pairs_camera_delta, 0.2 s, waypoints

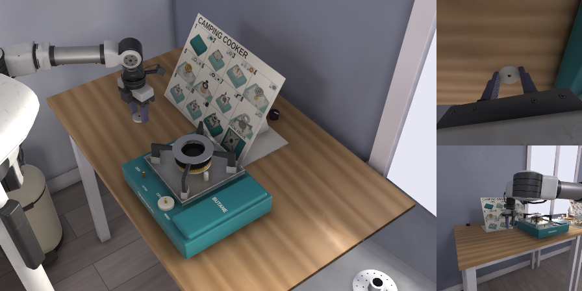R -237 -92 1546, 0 71 71, 71 49 -50, 40. Base. Camera 1089, -1 -72 -70

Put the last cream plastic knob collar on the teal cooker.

position x=-14 y=+28 z=-44 rotation rx=-0.5 ry=+1.6 rz=+1.6 grip=-10
